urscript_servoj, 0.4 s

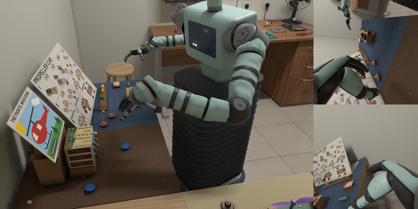R joints -45 24 37 121 133 -50 16, 244 -421 91, 55 78 -30, 80 -59 -5, 81, tips 13 -10 103, 18 89 104, 3 90 105. L joints 51 44 -37 97 103 -68 -61, 542 82 98, 53 -22 -82, 35 94 -3, 44, tips 13 -11 104, 18 -68 105, 4 -68 105. Torso joints 226. Base. Camera 843 856 637, -43 -74 -52, -86 51 -1
servoj([-0.7833, 0.4201, 0.6416, 2.1195, 2.3254, -0.8810, 0.2831]) # right
rq_move(0) # right
set_thumb([0.013, -0.010, 0.103]) # right
set_index([0.018, 0.089, 0.104]) # right
set_middle([0.003, 0.090, 0.105]) # right
servoj([0.8873, 0.7602, -0.6402, 1.6902, 1.8029, -1.1916, -1.0620]) # left
rq_move(116) # left
set_thumb([0.013, -0.011, 0.104]) # left
set_index([0.018, -0.068, 0.105]) # left
set_middle([0.004, -0.068, 0.105]) # left
set_torso([0.226])
set_base([0.000, 0.000, 0.0000])

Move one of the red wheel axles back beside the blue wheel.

servoj([0.9144, 0.6229, -0.7506, 1.7900, 1.5473, -1.1145, -0.8202]) # left
rq_move(110) # left
set_thumb([0.013, -0.010, 0.105]) # left
set_index([0.018, -0.069, 0.105]) # left
set_middle([0.004, -0.069, 0.105]) # left
set_base([0.000, 0.000, -0.0005])
